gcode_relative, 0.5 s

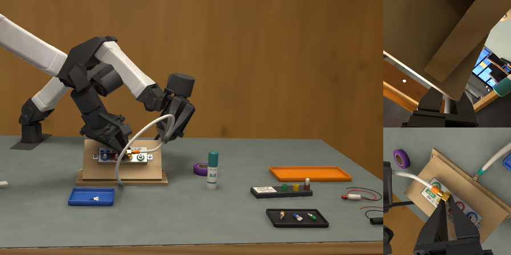R 430 -30 901, 34 42 -84, -54 -65 -54, 12. L 525 -22 939, 1 -100 -6, 90 4 -44, 6. Camera 636 -1193 1255, -4 97 -23, 100 5 5

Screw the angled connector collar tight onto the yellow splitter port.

T1 G91 G1 X3.0 Y2.3 Z1.5 A-9.6 B20.2 C-24.6 S8.9
T2 G91 G1 X-0.4 Y-0.3 Z0.1 A0.0 B0.0 C0.0 S5.0
